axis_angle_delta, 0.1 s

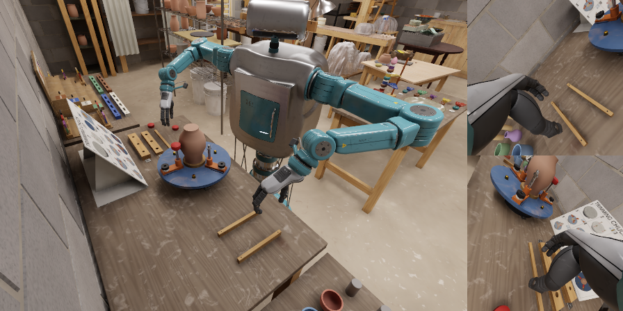R 313 -410 110, 1 1 -100, 82 57 1, 62, tips 15 8 124, 24 85 125, 6 85 125. L 477 300 173, 0 -1 -100, -92 39 0, 64, tips 15 -7 124, 24 -86 126, 6 -86 126. Base. Camera 910 509 706, -61 -50 -61, -65 76 3

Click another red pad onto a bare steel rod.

right position: -3.9 -2.8 -2.1; rotation: -0.01 0.13 -0.99 4.2; gripper: 6.3; thumb: 0.0 0.0 0.0; index: 0.0 0.0 0.0; middle: 0.0 0.0 0.0
left position: 0.0 0.0 -0.1; gripper: 6.4; thumb: 0.0 -0.1 0.0; index: 0.0 0.0 0.0; middle: 0.0 -0.1 0.0
